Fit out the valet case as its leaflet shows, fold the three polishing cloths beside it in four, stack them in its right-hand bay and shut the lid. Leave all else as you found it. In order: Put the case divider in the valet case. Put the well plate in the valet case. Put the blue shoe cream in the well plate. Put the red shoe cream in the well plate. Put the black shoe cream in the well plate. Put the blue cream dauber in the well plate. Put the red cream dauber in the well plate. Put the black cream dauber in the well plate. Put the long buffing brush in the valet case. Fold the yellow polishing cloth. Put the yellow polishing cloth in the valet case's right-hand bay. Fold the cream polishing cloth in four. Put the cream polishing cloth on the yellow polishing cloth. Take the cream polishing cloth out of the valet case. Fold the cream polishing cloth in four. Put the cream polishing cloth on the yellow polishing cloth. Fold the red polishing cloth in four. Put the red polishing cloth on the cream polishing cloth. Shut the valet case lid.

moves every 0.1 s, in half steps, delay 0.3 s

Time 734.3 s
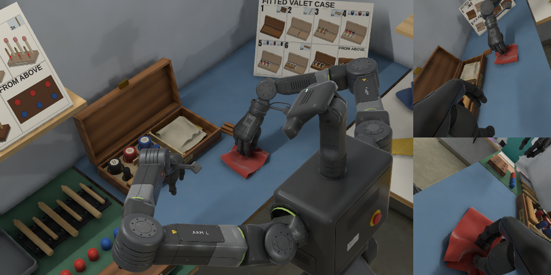C544 R514873617499600500432499427010t515533625i524558626m506558625r490540566l479539559e603808630 L458831546500600500481500402043t515482624i524424625m506424625r490460566l479460559e446767447

Rt500507499i500493499m500495500
Ri499499500m500494500
Rt500504499i499500500m500494500
Rt501517495i498493498m499494497r500500499l500500499
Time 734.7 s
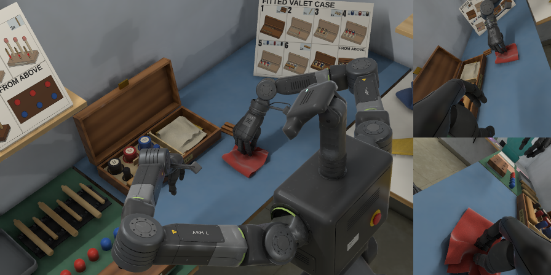C544 R514873617499600500432499427002t515536625i524552626m506553626r490540566l479539559e603808630 L458831546500600500481500402043t515482624i524424625m506424625r490460566l479460559e446767447

Rt503528489i497487495m499490493r500500497l500500497
Rt504535484i495484493m498487491
Rr500500497l501500497
Rt503535485m496485492r500500497
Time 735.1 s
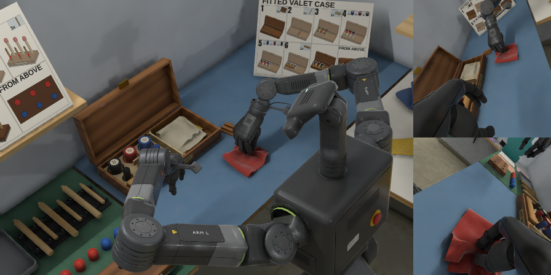C544 R514873617499600500432499427000t515535626i524551626m507550626r490540566l479539559e603808630 L458831546500600500481500402043t515482624i524424625m506424625r490460566l479460559e446767447

Rl501501498
Rr500500497l500500498
Rl500500498
Rt504535484r500501497l500500498
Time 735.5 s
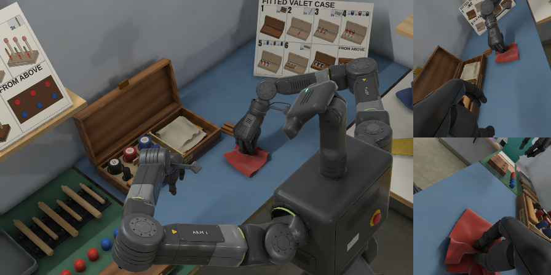C544 R514873617499600500432500427000t515537626i527548625m508551626r490540562l479539556e603808630 L458831546500600500481500402043t515482624i524424625m506424625r490460566l479460559e446767447

R503502500l500501498
R503500500r500501498
R501494498r499501498l500501499
R500486497l500501499
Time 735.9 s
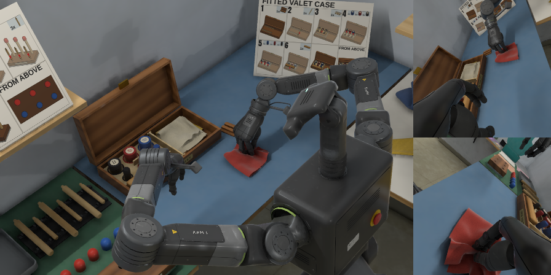C544 R514873617499600500432500427000t515537626i527548625m507551626r490540559l479540553e603808630 L458831546500600500481500402043t515482624i524424625m506424625r490460566l479460559e446767447

R500478497r500501499
R499474494r500502499
R499474494m498484491
R498476496
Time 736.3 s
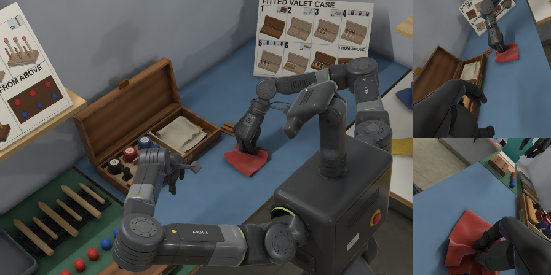C544 R514872617500600500432500427000t515537626i527548625m507551626r490542556l478541551e603807630 L458831546500600500481500402043t515482624i524424625m506424625r490460566l479460559e446767447

R497478498
R500482497
R500490497
hold
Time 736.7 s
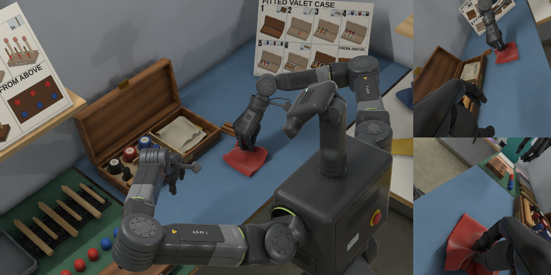C544 R514867617499600500432500427000t515538626i527548625m506551626r490543556l478542551e604806630 L458831546500600500481500402043t515482624i524424625m506424625r490460566l479460559e446767446

hold
R501498498
hold
hold
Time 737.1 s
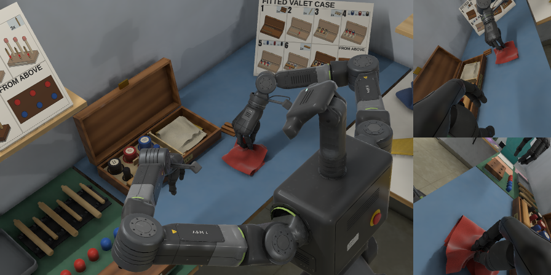C544 R513865616499600500432500427000t515538626i527548625m505551626r490543556l478542551e603805630 L458831546500600500481500402043t515482624i524424625m506424625r490460566l479460559e446767446

R500490497e499490502
R500482497
R497470495
R496464492
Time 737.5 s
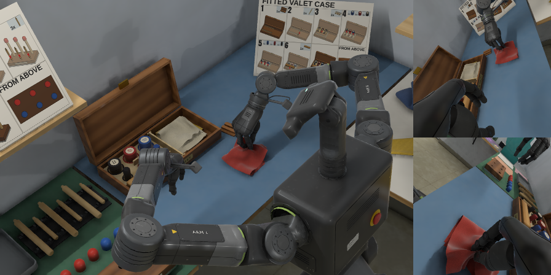C544 R513865616500600500432500427000t515538626i527548625m505551626r490543556l478542551e603805630 L458831546500600500481500402043t515482624i524424625m506424625r490460566l479460559e446767446

R496454489
R494448488
R491444488
R491446485
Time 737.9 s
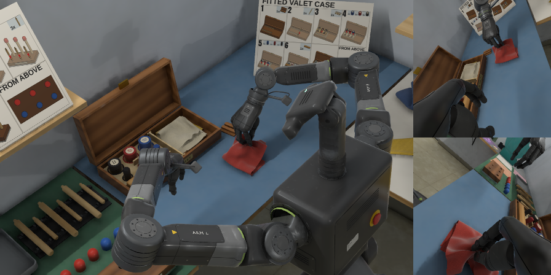C544 R512859615499600500432500427000t515538626i527548625m505550626r490543556l478542551e603802630 L458831546500600500481500402043t515482624i524424625m506424625r490460566l479460559e446768446

R488444483e487474500
R488446483e487474500
R486448482e484478500
R486450479e480480500
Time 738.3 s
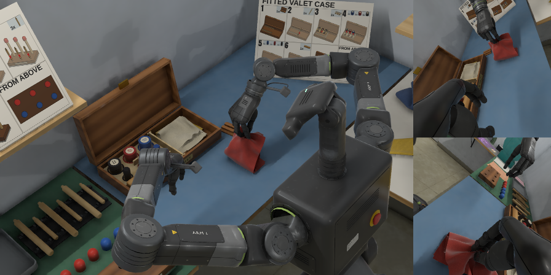C544 R510848613499600500432500427000t515538626i527548625m505550626r490543556l478542551e602799631 L458831546500600500481500402043t515482624i524424625m506424625r490460566l479460559e446768446

R486448479e486478499
R486450476e478476498
R483454474
R479454471
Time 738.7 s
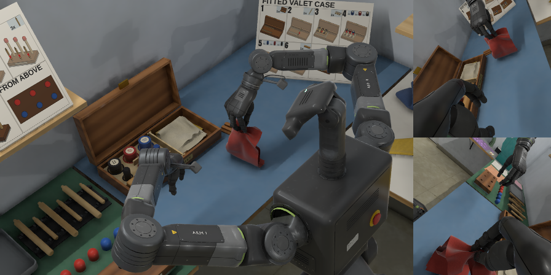C544 R507837609500600500432500427000t515538626i527548625m505550626r490543556l478542551e599794630 L458831546500600500481500402043t515482624i524424625m506424625r490460566l479460559e446768446

R479456468
R480460467
R481466470
R484472475
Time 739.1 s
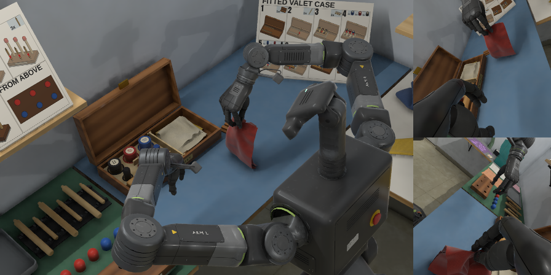C544 R503828604500600500432500427000t515538626i527548625m505550626r490543556l478542551e595789630 L458831546500600500481500402043t515482624i524424625m506424625r490460566l479460559e446768446

R489478481
R494484485
R496490492
hold
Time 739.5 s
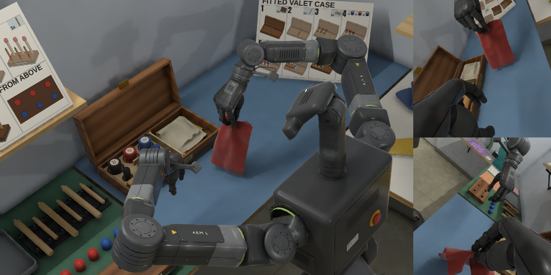C544 R499821598500600500432500427000t515538626i527548625m505550626r490543556l478542551e589786629 L458831546500600500481500402043t515482624i524424625m506424625r490460566l479460559e446768446

hold
hold
hold
hold
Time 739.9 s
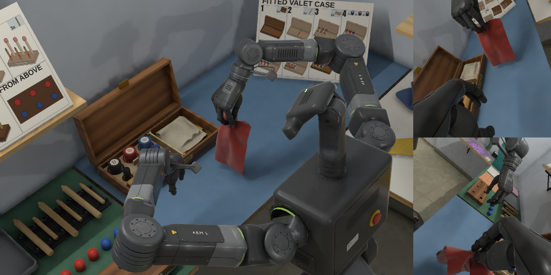C544 R498820596500600500432500427000t515538626i527548625m505550626r490543556l478542551e588785629 L458831546500600500481500402043t515482624i524424625m506424625r490460566l479460559e446768446

hold
hold
hold
hold
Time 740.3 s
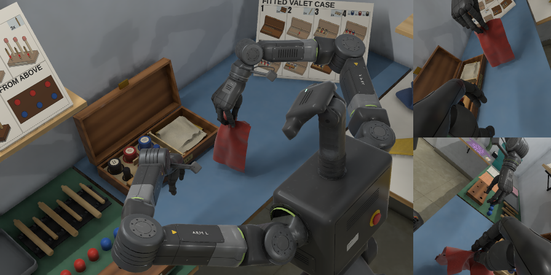C544 R498820596500600500432500427000t515538626i527548625m505550626r490543556l478542551e588785629 L458831546500600500481500402043t515482624i524424625m506424625r490460566l479460559e446768446

hold
hold
hold
hold
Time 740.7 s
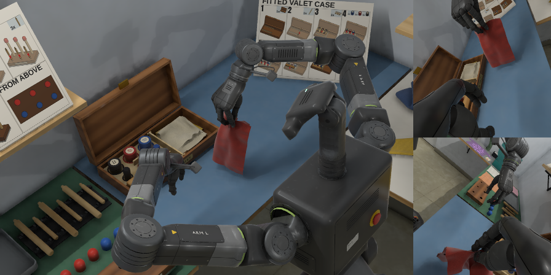C544 R498820596500600500432500427000t515538626i527548625m505550626r490543556l478542551e588785629 L458831546500600500481500402043t515482624i524424625m506424625r490460566l479460559e446768446

hold
R508502503
R513508510
R519516518e519504502
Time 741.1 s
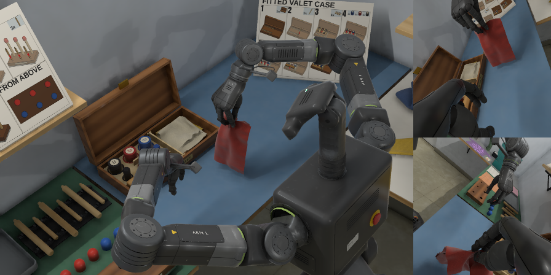C544 R498820596500600500432500427000t515538626i527548625m505550626r490543556l478542551e588785629 L458831546500600500481500402043t515482624i524424625m506424625r490460566l479460559e446768446

R524520521
R527526527
R534532532
R534538534
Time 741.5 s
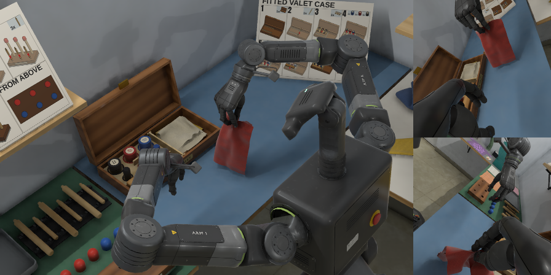C544 R501822599500600500432500427000t515538626i527548625m505550626r490543556l478542551e590786629 L458831546500600500481500402043t515482624i524424625m506424625r490460566l479460559e446768446

R534538534
R534538532
R534538532
R534538532e532514498
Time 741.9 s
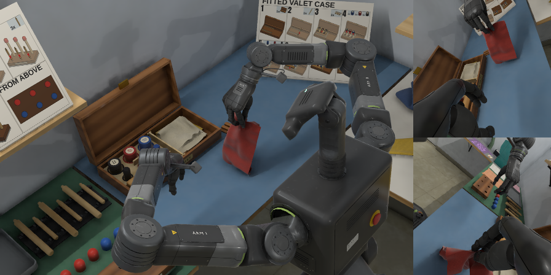C544 R507830606499600500432500427000t515538626i527548625m505550626r490543556l478542551e597790630 L458831546500600500481500402043t515482624i524424625m506424625r490460566l479460559e446768446

R532538533
R531538532
R531540532
R532540533
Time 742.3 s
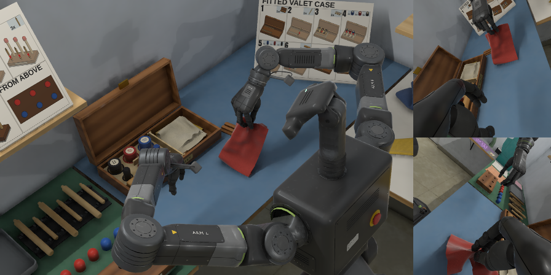C544 R514838613499600500432500427000t515538626i527548625m505550626r490543556l478542551e604794630 L458831546500600500481500402043t515482624i524424625m506424625r490460566l479460559e446768446

R534540532
R531540529
R531538529
R529538531
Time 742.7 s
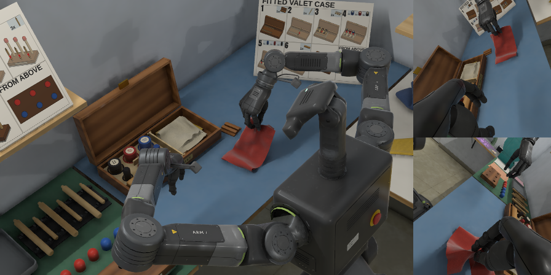C544 R520847620499600500432500427000t515538626i527548625m505550626r490543556l478542551e610798629 L458831546500600500481500402043t515482624i524424625m506424625r490460566l479460559e446767447

R531540532
R532542530e512506497
R532540530
R531538529
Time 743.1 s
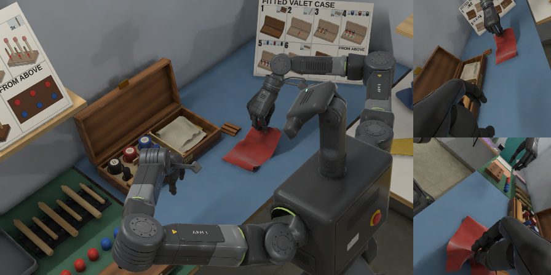C544 R527856627499600500432500427000t515538626i527548625m505550626r490543556l478542551e615801628 L458831546500600500481500402043t515482624i524424625m506424625r490460566l479460559e446767446

R529540528
R526536525
R522530520
R517520514
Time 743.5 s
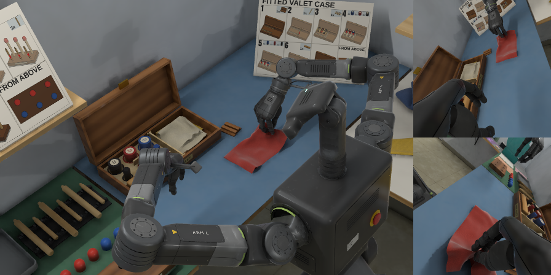C544 R533865633499600500432500427000t515538626i527548625m505550626r490543556l478542551e618803627 L458831546500600500481500402043t515482624i524424625m506424625r490460566l479460559e446768446

R513512510
R506506505
hold
hold
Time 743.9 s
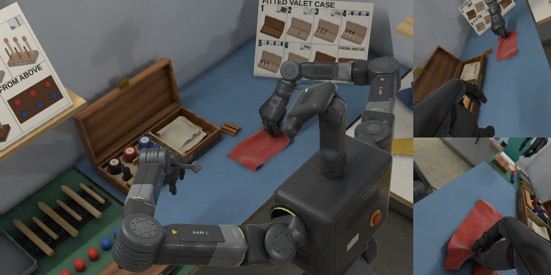C544 R537871638499600500432500427000t515538626i527548625m505550626r490543556l478542551e619806627 L458831546500600500481500402043t515482624i524424625m506424625r490460566l479460559e446768446

hold
hold
hold
R500498497
R498498496
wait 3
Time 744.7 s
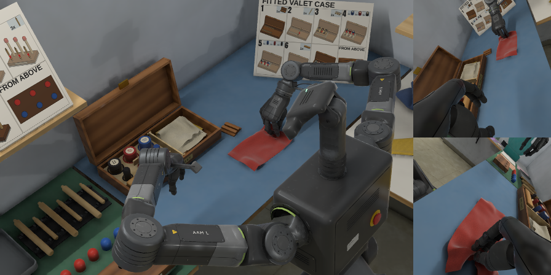C544 R537871638499600500432500427000t515538626i527548625m505550626r490543556l478542551e619806627 L458831546500600500481500402043t515482624i524424625m506424625r490460566l479460559e446768446

R503496500t503529487i493490495m500488493r500500501
Rt502510495i497502500m501502498r500499502l501498502
R503496502t501488499i499517501m502514499r500498505l501498505
R503498502t502480500i501522500m502519501r500498508l501498508
R505496504t501477500i500521499m502520500l500499506
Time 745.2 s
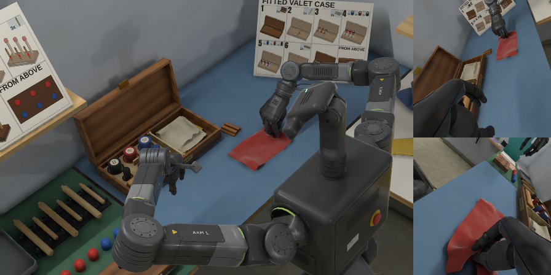C544 R537871638500600500432500427000t514539625i526549625m504550626r490543556l478542551e619806627 L458831546500600500481500402043t515482624i524424625m506424625r490460566l479460559e446768446

R506496502t500488500i499512499m501513500r500499505
R506496502i499504500m501506500r500500502l500500501
R506496502r500500501
R503496502t500501500
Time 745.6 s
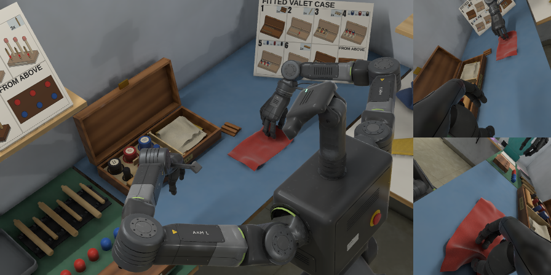C544 R538871639500600500432500427032t515523625i525570626m506569625r490541564l479539558e619806627 L458831546500600500481500402043t515482624i524424625m506424625r490460566l479460559e446768446

hold
R501498498
R501498498
hold
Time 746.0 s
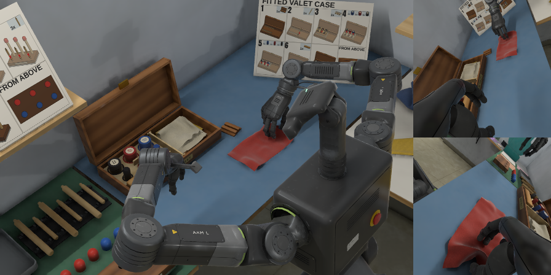C544 R539871640500600500432500427041t515519624i524575626m507575625r490540566l479539559e620806627 L458831546500600500481500402043t515482624i524424625m506424625r490460566l479460559e446768446

hold
R500490497t500494500i500505500m500505500
R500484497t500489500i500511500m500511500
R500476497t500488500i500512500m500512500
R498470496
R496466492m500503500
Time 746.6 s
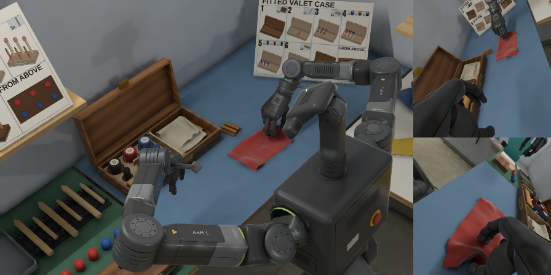C544 R539870640499600500432500427046t515517624i524577626m507578626r490540566l479539559e620806627 L458831546500600500481500402043t515482624i524424625m506424625r490460566l479460559e446768446

R491466488
R485470483
R480474480
R479478478e489488504
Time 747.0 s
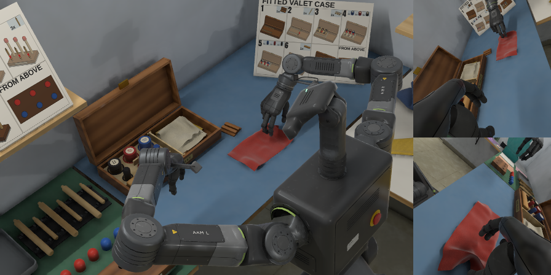C544 R538864639499600500432500427066t515507624i524587626m507587625r490540566l479539559e620804627 L458831546500600500481500402043t515482624i524424625m506424625r490460566l479460559e446768446

R482480478
R485484483
R490490487
R493494492
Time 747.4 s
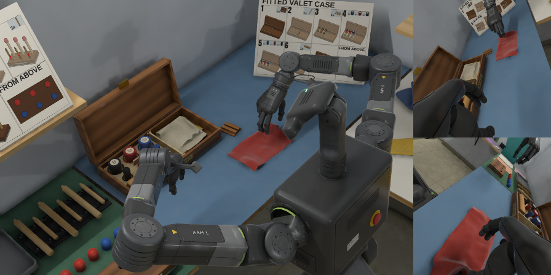C544 R534859635500600500432500427066t515507624i524587626m507587626r490540566l479539559e619803627 L458831546500600500481500402043t515482624i524424625m506424625r490460566l479460559e446768446

R498496496
hold
hold
R500502497
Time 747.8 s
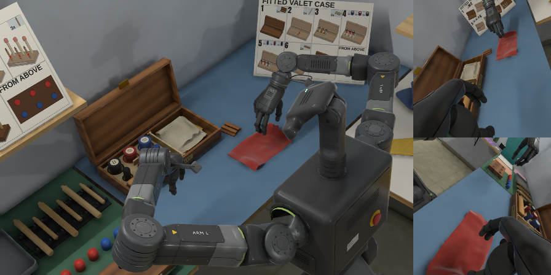C544 R532858633500600500432500427066t515507624i524587626m507587626r490540566l479539559e618802627 L458831546500600500481500402043t515482624i524424625m506424625r490460566l479460559e446768446

R498508493500502500500
R493516489500504500500
R491522485500504500500
R490526484500504500500
R490528484500504500500
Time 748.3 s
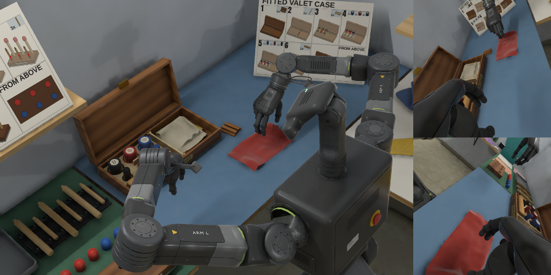C544 R531859633500600500431500427066t515507624i524587626m507587626r490540566l479539559e618802627 L458831546500600500481500402043t515482624i524424625m506424625r490460566l479460559e446768446

R490530487500504500500
R493530489
R497530495
R501528498
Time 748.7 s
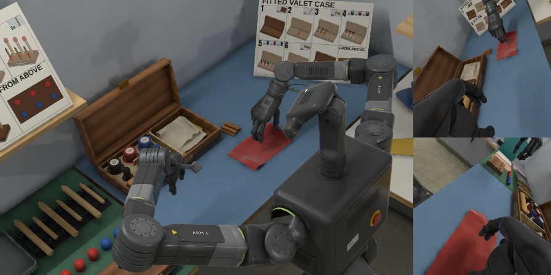C544 R529865630500600500429500429066t515507624i524587626m507587626r490540566l479539559e617804628 L458831546500600500481500402043t515482624i524424625m506424625r490460566l479460559e446768446

R501522498
R501514498
R501506498
hold
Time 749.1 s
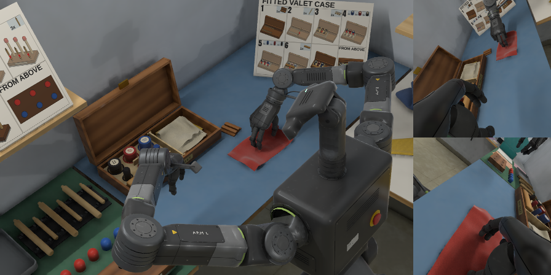C544 R528872629500600500429500430066t515507624i524587626m507587626r490540566l479539559e615806628 L458831546500600500481500402043t515482624i524424625m506424625r490460566l479460559e446768446

hold
Rt500506500i500496500m500495500
hold
Rm500495500
Rt500505500i500496500m500495500
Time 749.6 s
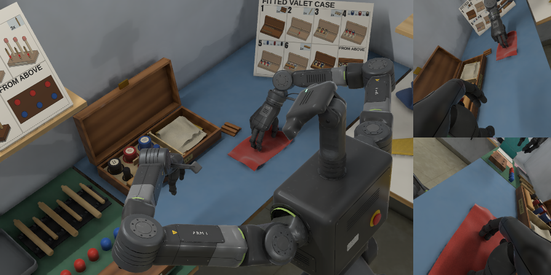C544 R528873629500600500429500430066t515506624i524587626m507587625r490540566l479539559e615807628 L458831546500600500481500402043t515482624i524424625m506424625r490460566l479460559e446768446

Rt500505500i500496500m500495500
Ri500496500m500495500
Rt500505500i500495500m500495500
Ri500495500m500495500
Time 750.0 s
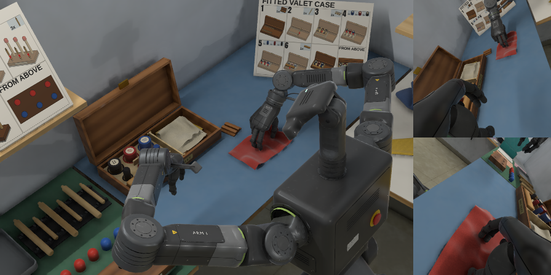C544 R528873629500600500429500430055t515511624i524582626m507581625r490540566l479539559e615807628 L458831546500600500481500402043t515482624i524424625m506424625r490460566l479460559e446768446

Rt500505500i500495500m500495500
Ri500494500m500495500
Rt500505500i500494500m500495500
Ri500494500m500495500
